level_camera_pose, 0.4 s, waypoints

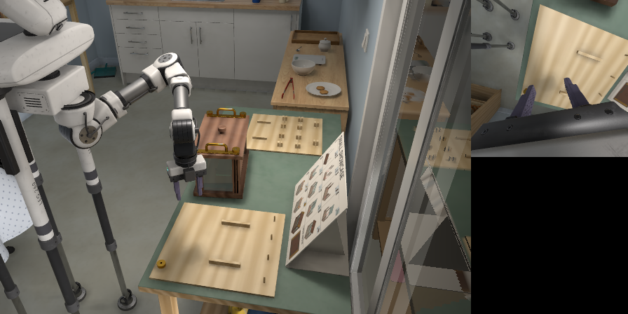R -156 773 979, 0 100 0, 94 0 34, 57. Base. Camera 965, -1 55 84, 100 1 0
R461693495500600500594500534057 B500500500

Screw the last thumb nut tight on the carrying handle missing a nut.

R446704472500600500566500575057
